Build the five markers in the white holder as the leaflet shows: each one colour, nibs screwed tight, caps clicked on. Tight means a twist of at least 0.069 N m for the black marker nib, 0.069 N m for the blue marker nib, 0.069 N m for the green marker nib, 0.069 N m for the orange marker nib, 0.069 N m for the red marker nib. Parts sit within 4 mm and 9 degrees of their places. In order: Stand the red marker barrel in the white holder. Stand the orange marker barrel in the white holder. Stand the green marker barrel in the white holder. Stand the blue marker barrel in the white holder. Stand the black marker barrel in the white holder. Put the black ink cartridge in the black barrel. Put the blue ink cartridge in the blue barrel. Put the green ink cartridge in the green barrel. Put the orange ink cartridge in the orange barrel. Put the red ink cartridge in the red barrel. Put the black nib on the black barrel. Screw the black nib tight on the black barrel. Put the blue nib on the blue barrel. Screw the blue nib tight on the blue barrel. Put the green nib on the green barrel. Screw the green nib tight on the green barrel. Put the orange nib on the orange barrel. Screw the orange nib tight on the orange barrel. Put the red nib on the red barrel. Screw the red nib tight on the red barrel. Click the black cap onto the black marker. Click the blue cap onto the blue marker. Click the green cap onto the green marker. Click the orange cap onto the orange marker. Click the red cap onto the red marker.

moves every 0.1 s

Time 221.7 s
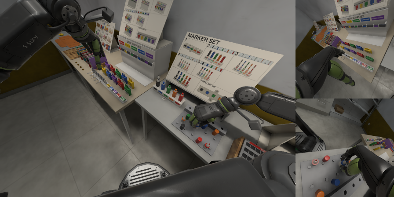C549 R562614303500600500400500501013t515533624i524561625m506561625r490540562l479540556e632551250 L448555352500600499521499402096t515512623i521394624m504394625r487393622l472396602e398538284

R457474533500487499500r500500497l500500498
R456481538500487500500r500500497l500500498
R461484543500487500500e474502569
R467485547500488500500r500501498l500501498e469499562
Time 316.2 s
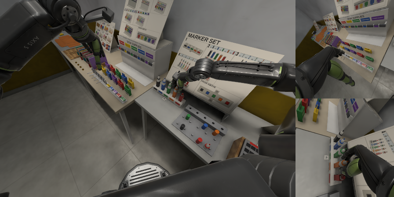C549 R544604357500600499465501594028t515526624i524569626m506568626r490540565l478540558e615541292 L448555352500600499521499402096t515512623i521394624m504394625r487393622l472396602e399539283

R500498500500464501500
R500498500500466500500l500499501
R500498500500466500500
R499498500500465500500e495512509
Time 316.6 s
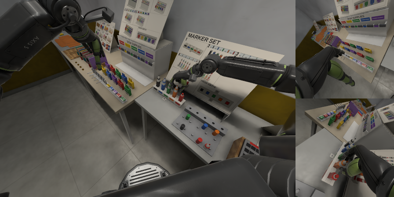C549 R544604357500600499422501563028t515526624i524569626m506568626r490541566l479539559e616544291 L448555352500600499521499402096t515512623i521394624m504394625r487393622l472396602e399539283

R499498500501464501500e492517513
R499499498500459500500i500499499m501501500e487518518
R498500498500451499500
R498499499500447500500
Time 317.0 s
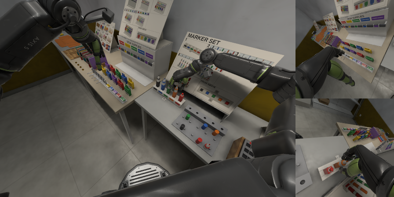C549 R544604358500600500400501505027t515526624i524568625m506568625r490541566l479539560e611551298 L448556352500600499521499402096t515512623i521394624m504394625r487393622l472396602e399539283

R499499499500446500500
R500499499500446500500
R500499499500446499500t500503500i500499500m500497500e453496532 Le501501501
R499498499500454499500t500506500i500496500m500495500
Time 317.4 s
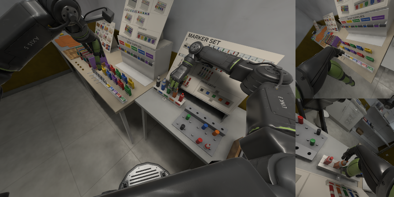C549 R544605358499600500428499430026t515526624i524567625m506567625r490541566l479539560e593552312 L448556352500600499521499402096t515512623i521394624m504394625r487393622l472396602e399539283

R499497499500466499500m500495500
R500498499500479498500t500505500i500496500m500495500
Rt500505500i500496500m500495500
Rt500500499i500496500m500497500
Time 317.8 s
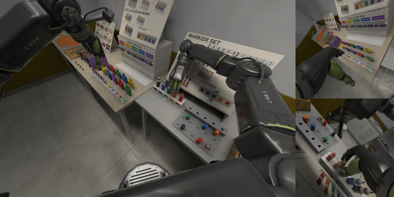C549 R544604358500600499456499410017t515531625i524563625m506562626r490541566l479539560e585552316 L449556352500600499521499402096t515512623i521394624m504394625r487393622l472396602e399539283

Rt500502499i499500500
Rt501509497i499499499m500496498l500500499
Rt501515496i499496498m499494497r500500497l501500498
R500499498501509500500t502518495i499493498m499492496l501500497
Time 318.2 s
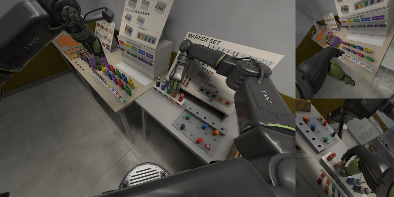C549 R544604358500600499456500410014t515532624i523562625m506561626r490541565l479539559e585551316 L449556352500600499521499402096t515512623i521394624m504394625r487393622l472396602e399539283

R500499498501523500500t501516495r500500497e518498491 Le501501501
R500499498500537500500r500500497l501500497 Le500496499
R500499498500547500500i499492498
R501499498500552501500r500500497l500500498
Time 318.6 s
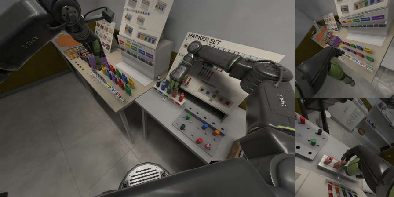C549 R544604358501600500417501444013t515534624i523562625m506561625r491540561l480539555e597551309 L449555352500600499521499402096t515512623i521394624m504394625r487393622l472396602e399538283

R500499498501553501500i499493498r499500497l500500498e540498468
R499499498501552500500
R499499498500550500500r500501497l500501498
R499499499500546501500
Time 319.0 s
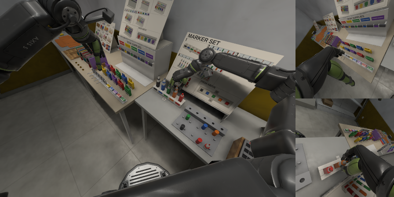C549 R544605358501600499402501519013t515534624i524562625m506561625r490540558l479539553e613550296 L448556352500600499521499402096t515512623i521394624m504394625r487393622l472396602e398538283

R499499499501541501500e514493482
R499499498501538500500
R499499498500537500500r499501499l500501499
R499500498500537500500
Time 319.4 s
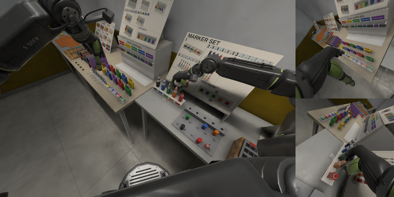C549 R544605357500600499429500570013t515534624i524562625m506561625r490541557l479540552e617548290 L448556352500600499521499402096t515512623i521394624m504394625r487393622l472396602e399538283

R499500499500537500500
R499499499500539500500
R499499499500542500500
R499499500501546500500
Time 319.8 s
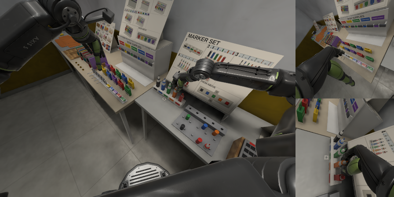C549 R544605357499600499480501598013t515534624i524562625m506561625r490542556l478541551e615547293 L448556352500600499521499402096t515512623i521394624m504394625r487393622l472396602e399538283

R499499500500550499500e471494531
R499499500500552499500
R499499500500554499500
R499499499500554499500e457497532
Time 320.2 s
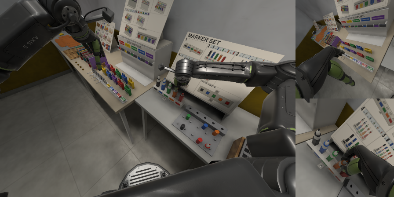C549 R544604358499600500546501589013t514534624i524562625m506561625r490542556l478541551e601545307 L448556352500600499521499402096t515512623i521394624m504394625r487393622l472396602e399538283

R499500498499554499500e457489527
R499499498499550500500t501509497i499495498m500495498r500501500l500501500e458480521
R499498499499541500500t500501500i500499500m500499500r500501500l500501500e466486515
R500498499499525499500t500498500i500502500m500502500r500499500l500499500
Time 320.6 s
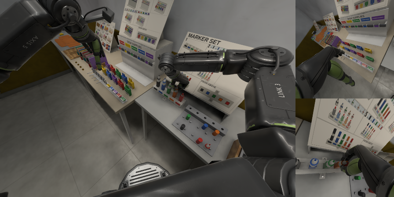C549 R544604358499600500597501526014t514533624i524562625m506561625r490542556l478542551e586540315 L449555352500600499521499402096t515512623i521394624m504394625r487393622l472396602e399538283

R500499499500500499500t500497500i500504500m500504500r500499500l500499500
R501499499500478500500t501495500i500506500m500506500r500499501l500499501
R501499498500460500500t501494500i500506500m500506500r500499502l501499504e524494487
R500499498500450500500t501496500i500502500m500503500r500499506l501499503
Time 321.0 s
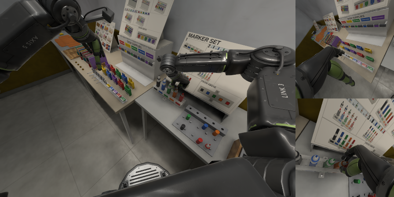C549 R544605357500600500591500542023t514528624i524567625m506566625r490541557l478540552e590538313 L449556352500600499521499402096t515512623i521394624m504394625r487393622l472396602e399538283

R500499498500447500500l501499505
R500499499500445500500e542503470
R500499499500446501500m501500500r500500502l500500504
R500499499500448501500r500500502l500500502
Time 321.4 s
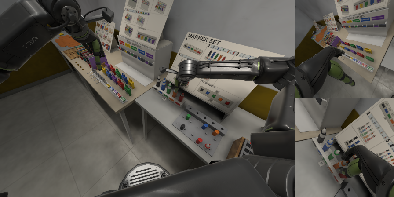C549 R544605357500600499531501595027t515526624i524568625m506568625r490540562l479539557e607540300 L449555352500600499521499402096t515512623i521394624m504394625r487393622l472396602e399538283

R500499499500453500500r500500502l500500502
R500498499500457500500r500500502e520505478
R500498499500460501500r500500502
R500498500500463501500
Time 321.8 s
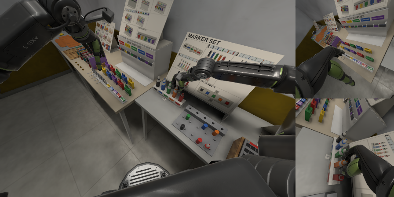C549 R544605357501600499455501589027t515526624i524568625m507568625r490540565l478539559e616543291 L448556352500600499521499402096t515512623i521394624m504394625r487393622l472396602e399538283

R500499500500465501500
R500498500500466501500
R500498500500466501500
R499498500501465501500e493513511
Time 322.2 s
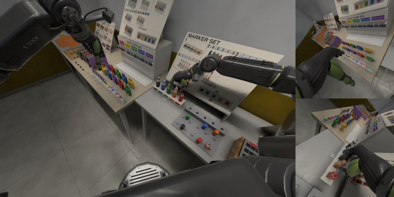C549 R545604358500600499417500556027t515526624i524568625m506567625r490540566l478539559e616545291 L448556352500600499521499402096t515512623i521394624m504394625r487393622l472396602e399538283

R498499498500461500500
R499500498500457499500m500501500
R499498500500453500500
R499499500500449500500
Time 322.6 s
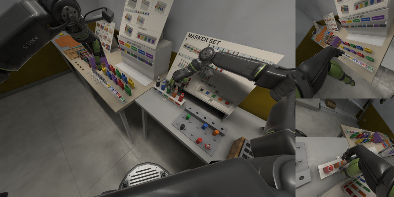C549 R544604358500600499400500495027t515526624i524568625m506568625r490540566l478539559e609550300 L448556352500600499521499402096t515512623i521394624m504394625r487393622l472396602e399538283

R499499499501447500500
R499498499500445500500e454501533
R499498499500449499500t500505500i500496500m500495500
R499498499500459499500
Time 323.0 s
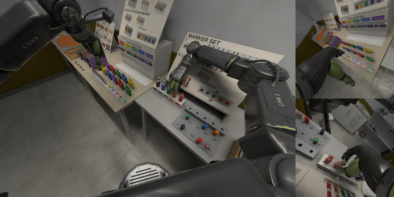C549 R544605358499600500434499425026t515526624i524567625m506567625r490540566l478539559e591551313 L449556352500600499521499402096t515512623i521394624m504394625r487393622l472396602e399538282

R500499498500472498500i500496500m500495500
R501499499501486498500t500504500i500496500m500495500
R501499499i500496500m500495500
Rt500499500i500496500m500495500
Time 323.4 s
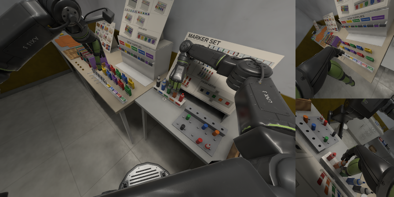C549 R544605358500600500456500410016t515531625i524562625m506561626r490540566l478539559e585551316 L449556352500600499521499402096t515512623i521394624m504394625r487393622l472396602e399538283

Rt500502499i500499500m500499499
Rt501510497i499498499m500497498r500500499l501500499
Rt501517495i499496498m500495497r500500497l501500497
Rt501517495i499494498m499493497
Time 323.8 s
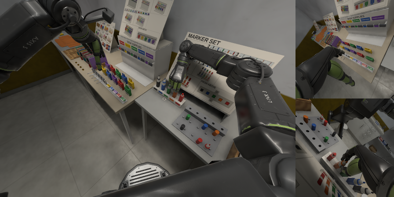C549 R545605358501600500456500410014t516532624i524561625m507560625r490540565l479539558e585551316 L449556352500600499521499402096t515512623i521394624m504394625r487393622l472396602e399538283

R499499499500503500500t502520493i498490496m499490495r500500497l501500497
R499498498500509500500t502524491i498488496m499488494r500500497l501500498e504498498
R500498498500516500500i498487495m500487494l501501498
R501498499500524500500t503524491r500500497l500500498
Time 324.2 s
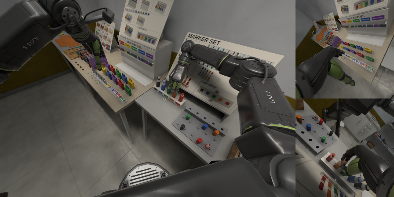C549 R544605358501600500448500415012t515533624i524561625m506560625r490540561l479539555e588551315 L449556352500600499521499402096t515512623i521394624m504394625r487393622l472396602e399538283

R500499498500531501500i498488496l500500498
R500499498501539500500t503525490r500501497l500500498e532499480 Le501502501
R500499498500544500500
R500499498500544501500
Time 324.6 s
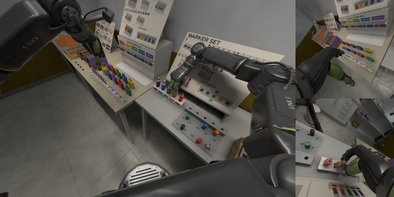C549 R544605358501600500409501459012t514533624i524560625m507560625r490541558l479540553e601551307 L449556352500600499521499402096t515512623i521394624m504394625r487393622l472396602e399538283

R500499498501545501500t505525490m498487494r500501498l500501499e531497473
R500499498501545500500
R499499498500544500500
R499499499500542501500r499501499l500501499
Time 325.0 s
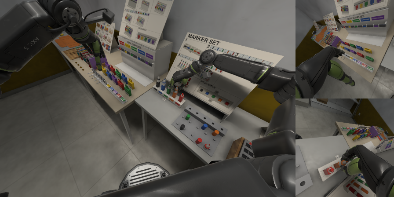C549 R544605358500600499403501526012t515534624i524560625m506560625r490541556l479541552e614550295 L448556352500600499521499402096t515512623i521394624m504394625r487393622l472396602e398538283

R499499499501540500500e511492485
R499499498500538500500
R499499498500537500500
R499499498500537500500
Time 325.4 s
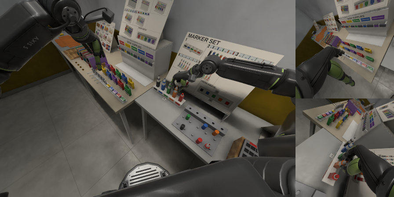C549 R544605357500600499433501575012t515534624i524561625m506560625r490542556l478542551e617547290 L448556352500600499521499402096t515512623i521394624m504394625r487393622l472396602e399538283

R499499499500538500500
R499499500501536500500e493504510
R499499499501529500500
R499499499500522500500i497487495r500501500
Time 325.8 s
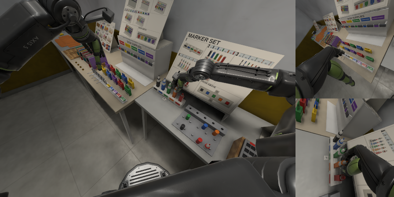C549 R544605357499600500479500598012t515534624i524561625m506559625r490542556l478542551e615547293 L448556352500600499521499402096t515512623i521394624m504394625r487393622l472396602e399538283

R499499499500519500500
R499499499500518499500
R499499499500518499500
R499499499500519500500e489495512
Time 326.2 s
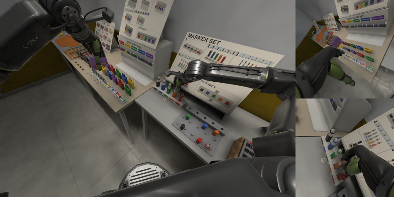C549 R544605357499600500507500600012t515533624i524561625m506559625r490543556l478542551e611547298 L448556352500600499521499402096t515512623i521394624m504394625r487393622l472396602e399538283

R499498499500518500500
R499498499500518500500
R499499499500519500500
R500499499500519499500
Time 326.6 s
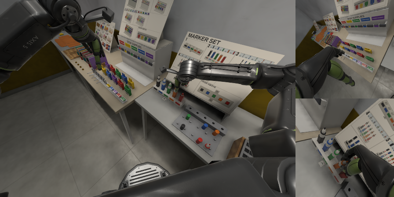C549 R544605357499600500535501594012t513533624i524560625m506560625r490543556l478542551e606546303 L449555352500600499521499402096t515512623i521394624m504394625r487393622l472396602e399538283

R500499499500518499500
R499499499500517500500e486494511
R499498499500512500500t508524490
R500498499500508500500
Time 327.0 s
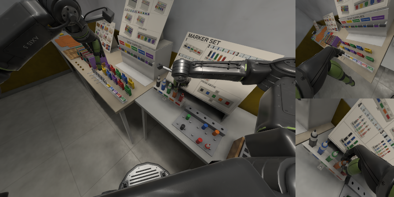C549 R544605357499600500556500583011t512534623i524560625m505560625r490543556l478542551e601544307 L449556352500600499521499402096t515512623i521394624m504394625r487393622l472396602e399538283

R500499499500507500500
R500498499500506500500
R500498499500506500500
R500498499500506500500t510524491
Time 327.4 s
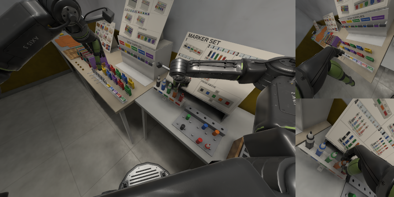C549 R544605357499600500564501577011t512534623i524560625m506560625r490543556l478542551e599544308 L449556352500600499521499402096t515512623i521394624m504394625r487393622l472396602e399538283

R500498499500506499500
R500499499500499500500
hold
hold
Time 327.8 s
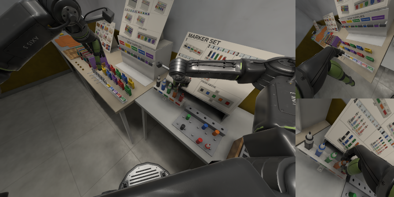C549 R544605357499600500564501576011t514534624i524560625m505560625r490543556l478542551e599545309 L449556352500600499521499402096t515512623i521394624m504394625r487393622l472396602e399538283

hold
hold
R499498499500503500500
R499498499500505500500
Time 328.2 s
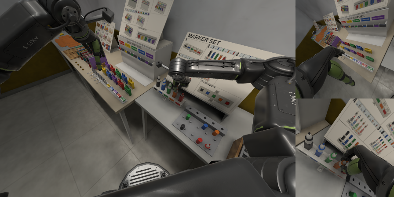C549 R544605357499600500566501575011t514534624i524560625m505560625r490543556l478542551e598545309 L449556352500600499521499402096t515512623i521394624m504394625r487393622l472396602e399538283

R499499499500505500500
R500499499500504500500
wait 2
Rt505513496i498493498m500493497
Rt501500500i500499500m500499500
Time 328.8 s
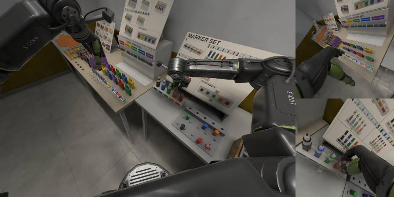C549 R544605357499600500569501572012t514533624i524560625m505560625r490543556l478542551e597545310 L449556352500600499521499402096t515512623i521394624m504394625r487393622l472396602e399538283

Rt500498500i500502500m500502500
Rt500496500i500504500m500504500
Rt501493500i500508500m500508500r500499502l500499501
Rt502493500i499509500m500508500r500497503l501497503
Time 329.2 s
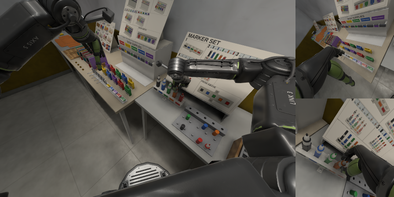C549 R544605357499600500570501572024t514527624i524566625m506566625r490542557l478541551e597545310 L449556352500600499521499402096t515512623i521394624m504394625r487393622l472396602e399538283

Rt501496500i499505500m501505500r500498506l501498505
Rm501501500r500499504
R503496496500498500500i500499500l500500502
R510491492500496500500r500500502l500501503
